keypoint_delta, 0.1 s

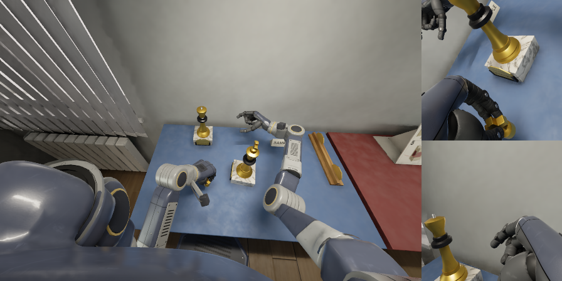R 150 516 485, -87 50 6, -15 -38 91, 39, tips 15 9 124, 15 84 125, 7 43 74, -10 40 66, -21 39 60. L -16 582 219, 0 100 0, -72 0 -70, 7, tips 15 -35 124, 24 -57 125, 7 -57 125, -10 -42 56, -22 -41 51. Base. Head 16 53. Camera 1474, 0 81 59, 100 0 0

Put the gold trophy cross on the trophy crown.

R500500500499498503501501495t500500500i500500500m500500500l500500499 L493481550509501502493501498t502486495i499507497m500506497r500500500l500500500 B500500500
